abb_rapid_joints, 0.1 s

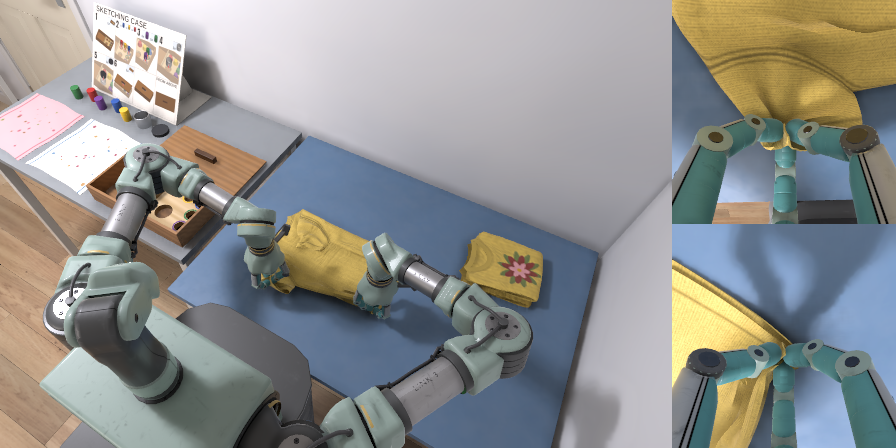R joints 92 35 -105 110 -120 91 48, 458 -149 27, 0 0 -100, -100 0 0, 2, tips 0 -11 143, 7 4 142, -7 4 142. L joints 88 34 -98 125 -128 100 0, 385 118 37, 0 0 -100, 47 -88 0, 2, tips 0 10 143, 8 -4 143, -8 -3 143. Torso joints 301. Base. Camera -24 -304 1016, 53 30 -79, 50 -86 1
T_ROB_R: MoveAbsJ [92.5,35.2,-104.9,110.5,-120.3,91.2,48.2], vmax, fine, tool0;
T_ROB_R: g_MoveTo 2.5;
T_ROB_R: Set_thumb [0.0,-11.2,143.4];
T_ROB_R: Set_index [7.3,4.1,142.3];
T_ROB_R: Set_middle [-7.1,4.0,142.1];
T_ROB_L: MoveAbsJ [88.5,33.7,-98.5,125.3,-127.6,100.0,-0.5], vmax, fine, tool0;
T_ROB_L: g_MoveTo 2.2;
T_ROB_L: Set_thumb [0.0,10.0,143.3];
T_ROB_L: Set_index [8.0,-3.7,142.6];
T_ROB_L: Set_middle [-8.0,-2.9,142.8];
Set_torso [300.8];
Set_base [0.0,0.0,0.0];

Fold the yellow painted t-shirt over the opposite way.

T_ROB_R: MoveAbsJ [92.3,36.0,-104.9,114.1,-121.3,91.6,50.9], vmax, fine, tool0;
T_ROB_R: g_MoveTo 10.0;
T_ROB_R: Set_thumb [0.0,6.6,132.2];
T_ROB_R: Set_index [-14.5,-7.8,126.0];
T_ROB_R: Set_middle [13.8,-8.1,125.8];
T_ROB_L: MoveAbsJ [87.7,33.9,-98.7,128.7,-128.9,100.5,2.6], vmax, fine, tool0;
T_ROB_L: g_MoveTo 12.7;
T_ROB_L: Set_thumb [0.0,-7.9,132.2];
T_ROB_L: Set_index [-14.9,8.3,125.4];
T_ROB_L: Set_middle [16.0,9.0,124.7];
Set_base [0.2,0.0,0.0];
